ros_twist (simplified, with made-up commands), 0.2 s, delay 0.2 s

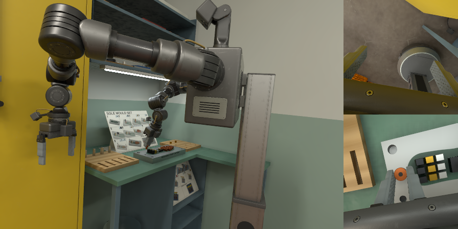R 480 -273 97, 39 -12 -91, -29 -96 1, 21. L 520 363 170, 0 0 -100, 0 -100 0, 110. Base. Camera -79 934 409, 32 -94 -9, -94 -33 8

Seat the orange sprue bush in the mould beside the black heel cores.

right_twist: {linear: {x: -0.003, y: 0.002, z: -0.022}, angular: {x: 0.00, y: 0.00, z: 0.00}}
right_gripper: {position: 0.000}
left_twist: {linear: {x: 0.000, y: 0.000, z: 0.000}, angular: {x: 0.00, y: 0.00, z: 0.00}}
left_gripper: {position: 0.110}
cmd_vel: {linear: {x: 0.000, y: 0.000}, angular: {z: 0.00}}
